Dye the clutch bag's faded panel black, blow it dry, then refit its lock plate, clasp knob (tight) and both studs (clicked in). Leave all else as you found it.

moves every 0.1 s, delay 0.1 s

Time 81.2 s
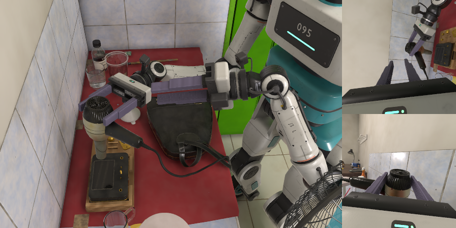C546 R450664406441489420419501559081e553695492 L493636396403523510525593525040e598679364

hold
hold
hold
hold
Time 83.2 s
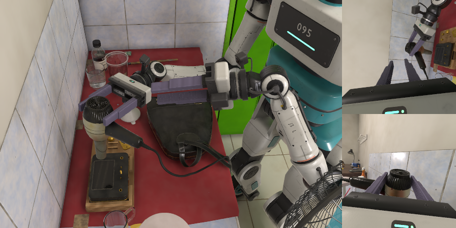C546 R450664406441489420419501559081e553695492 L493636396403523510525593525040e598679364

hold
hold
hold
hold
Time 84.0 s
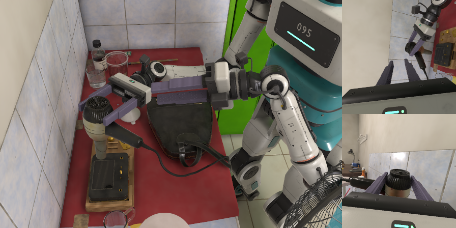C546 R450664406441489420419501559081e553695492 L493636396403523510525593525040e598679364

hold
hold
hold
hold
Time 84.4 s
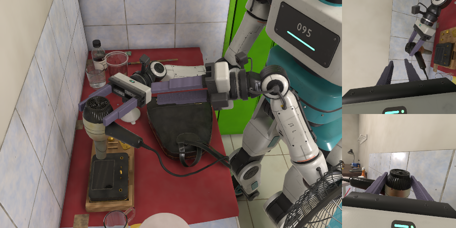C546 R450664406441489420419501559081e553695492 L493636396403523510525593525040e598679364

hold
hold
hold
hold
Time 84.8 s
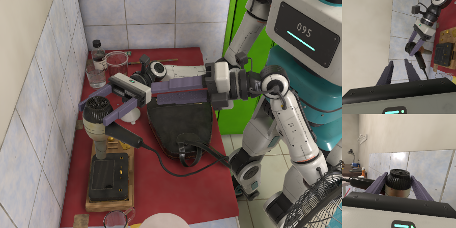C546 R450664406441489420419501559081e553695492 L493636396403523510525593525040e598679364

hold
hold
hold
hold
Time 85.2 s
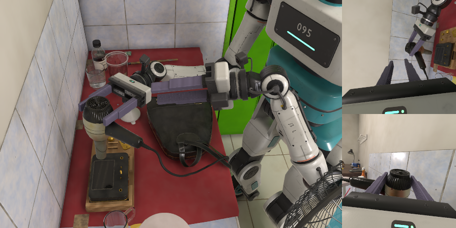C546 R450664406441489420419501559081e553695492 L493636396403523510525593525040e598679364

hold
hold
hold
hold
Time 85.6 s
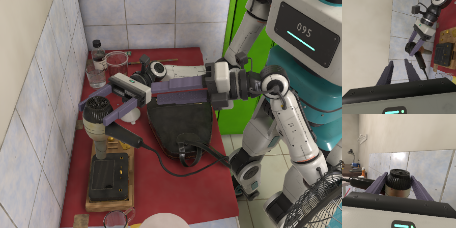C546 R450664406441489420419501559081e553695492 L493636396403523510525593525040e598679364

hold
hold
hold
hold
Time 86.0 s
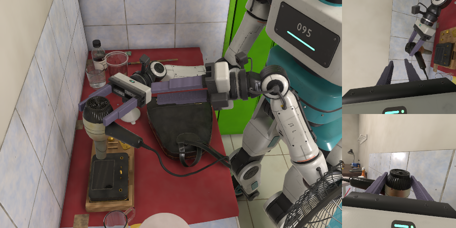C546 R450664406441489420419501559081e553695492 L493636396403523510525593525040e598679364

hold
hold
hold
hold
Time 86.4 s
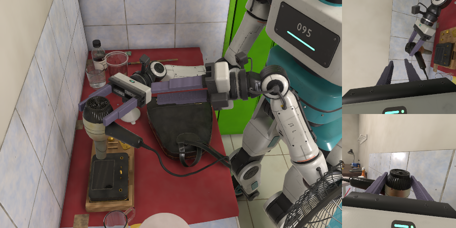C546 R450664406441489420419501559081e553695492 L493636396403523510525593525040e598679364

hold
hold
hold
hold
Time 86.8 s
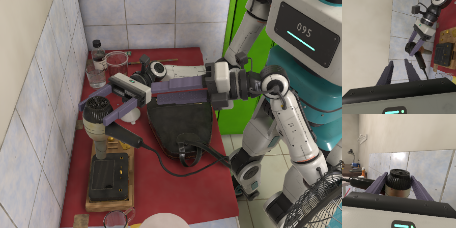C546 R450664406441489420419501559081e553695492 L493636396403523510525593525040e598679364

hold
hold
hold
hold
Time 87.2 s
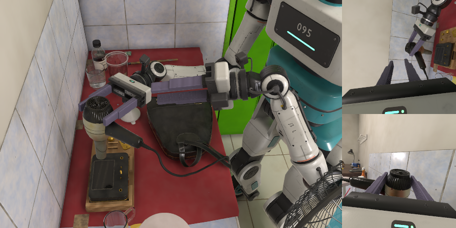C546 R450664406441489420419501559081e553695492 L493636396403523510525593525040e598679364

hold
hold
hold
hold
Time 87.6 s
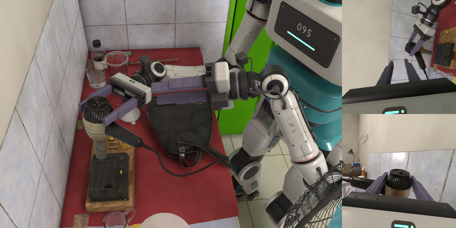C546 R450664406441489420419501559081e553695492 L493636396403523510525593525040e598679364

hold
hold
hold
hold
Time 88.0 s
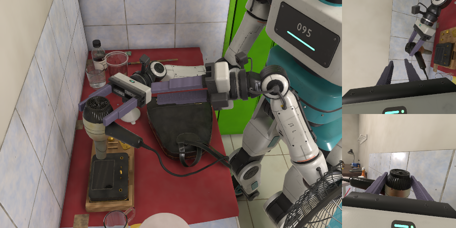C546 R450664406441489420419501559081e553695492 L493636396403523510525593525040e598679364

hold
hold
hold
hold
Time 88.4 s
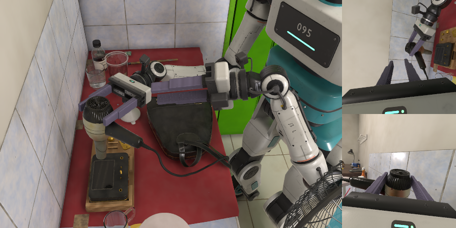C546 R450664406441489420419501559081e553695492 L493636396403523510525593525040e598679364

hold
hold
hold
hold
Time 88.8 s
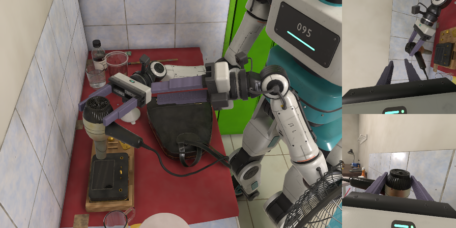C546 R450664406441489420419501559081e553695492 L493636396403523510525593525040e598679364

hold
hold
hold
hold
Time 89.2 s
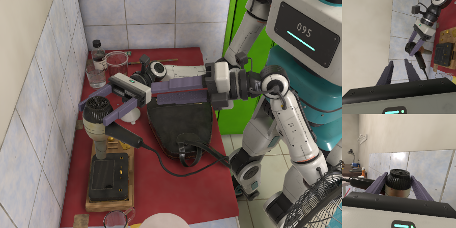C546 R450664406441489420419501559081e553695492 L493636396403523510525593525040e598679364

hold
hold
hold
hold
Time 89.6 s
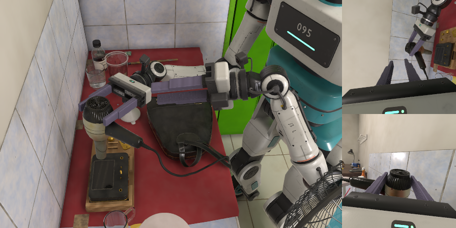C546 R450664406441489420419501559081e553695492 L493636396403523510525593525040e598679364

hold
hold
hold
hold
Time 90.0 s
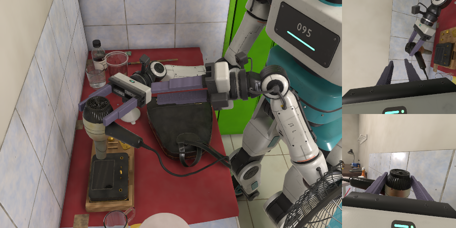C546 R450664406441489420419501559081e553695492 L493636396403523510525593525040e598679364

hold
L500501500
L498506500497500500500
L496514500493499501511
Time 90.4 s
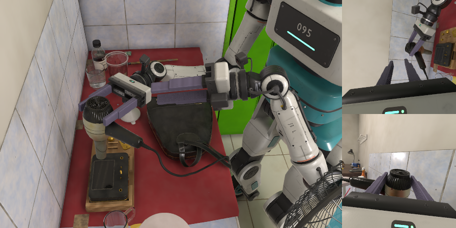C546 R450664406441489420419501559081e553695492 L492637396403523510525594525040e598679365

L492526499488499502500
L488537500483499502520
R500498500 L486543500480498503500e517511501
L486545500479498503512e516511502
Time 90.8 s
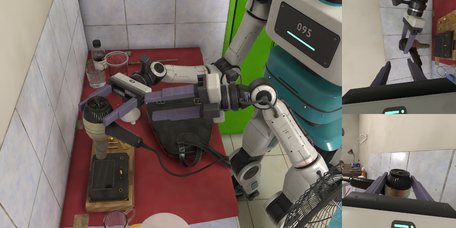C546 R450664406441489420419501559081e553695492 L488650396403522503522597505060e603682365

L485544499480498503500e512510505
L483541500482499502500
L480532500486499501500
L477522499491499501500
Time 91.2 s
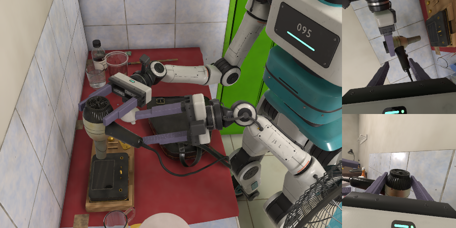C546 R450664406441489420419501559081e553695492 L481668396402518495519596477072e608687367

L475513498495500501500
L475506498
L480503498
L488502499501500500495
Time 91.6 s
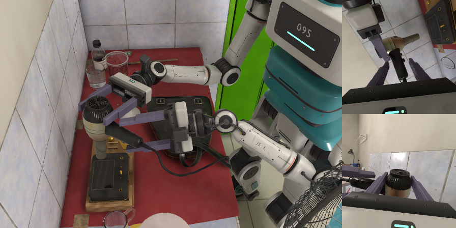C546 R450664406441489420419501559081e553695492 L470674395402516494517594471072e603686371

L495500500
hold
hold
L500500500500500500495
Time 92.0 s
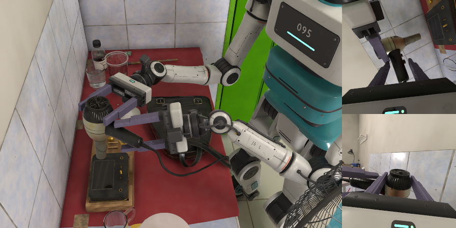C546 R450664406441489420419501559081e553695492 L467674395402516494517594471067e601685372

hold
L501500500500500500495
hold
L500500500500500500495
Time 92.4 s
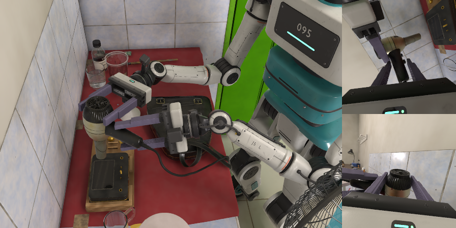C546 R450664406441489420419501559081e553695492 L468674395402516494517594471057e600685372

L500500500e499497497
L501501499500499499495
L501501499
L500502500500500500495
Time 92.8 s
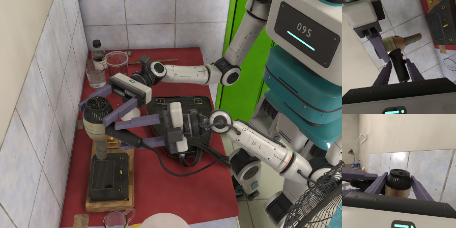C546 R450664406442489420419501559081e553695492 L468673395401516493517594472052e600685372

L499501500502501503500
L499501501505501507500
L498501501507501509505
L498500502507502510505
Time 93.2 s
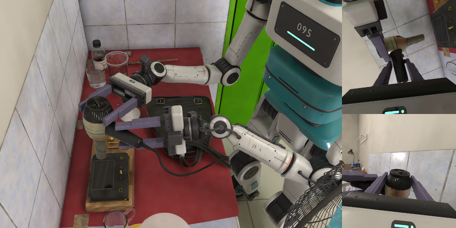C546 R450664406441489420419501559081e553695492 L467673396400508495509597478049e602687374

L498499502508502511505
L498499502508502512505
L498499502508502511505
L498498502507501509500
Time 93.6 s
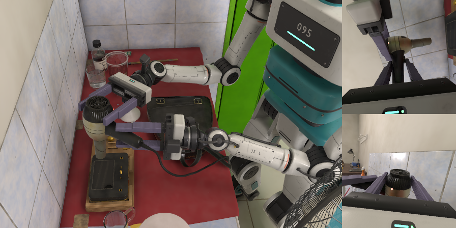C546 R450663406441489420419499559081e553695492 L466674396400491499492599489047e606692386

L500496501506501507500
L501496501504501504524
hold
hold
